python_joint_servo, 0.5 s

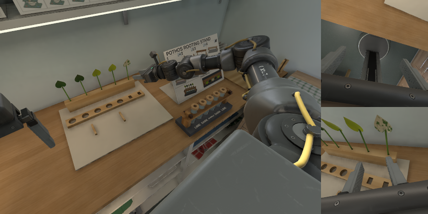R joints 85 61 -112 90 3 -8 -89, 710 -400 1050, 85 32 -41, 36 -93 1, 46. L joints 145 12 -113 121 -51 41 -157, 379 76 1245, 0 0 -100, 0 -100 0, 110. Torso joints 815. Base. Head -40 46. Camera 111 -52 1512, 53 -45 -72, -64 -77 0
right.servo_j([1.486, 1.068, -1.959, 1.565, 0.045, -0.137, -1.558])
right.gripper.move(0.046)
left.servo_j([2.536, 0.201, -1.971, 2.116, -0.888, 0.710, -2.738])
left.gripper.move(0.110)
torso.move(0.815)
base.move(0.000, 0.000, 0.000)
head.move(-0.698, 0.805)

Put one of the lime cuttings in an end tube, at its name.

right.servo_j([1.504, 1.015, -1.928, 1.567, 0.020, -0.211, -1.528])
right.gripper.move(0.026)
left.servo_j([2.534, 0.202, -1.973, 2.116, -0.888, 0.708, -2.741])
